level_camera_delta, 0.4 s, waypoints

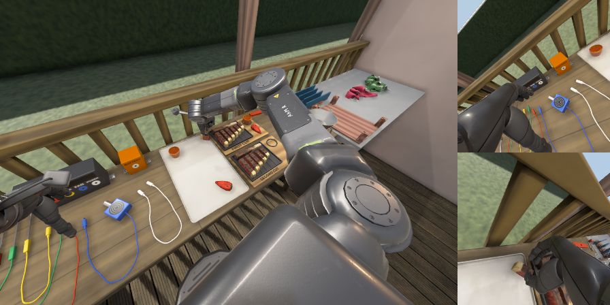R -113 546 622, 1 100 0, 15 0 99, 25, tips 15 27 124, 23 67 125, 6 67 125, -10 40 66, -21 39 59. L -372 377 131, 0 100 0, 65 0 -76, 96, tips 15 12 123, 21 -106 124, 4 -106 125, -13 -107 122, -28 -104 102. Base. Head -41 47. Camera 612, 2 76 65, 100 -3 0

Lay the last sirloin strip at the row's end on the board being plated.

R501517501500500501507t500496500i500503500m500504500r500500500l499500500 L500500500t500500500 B500500500 E501500
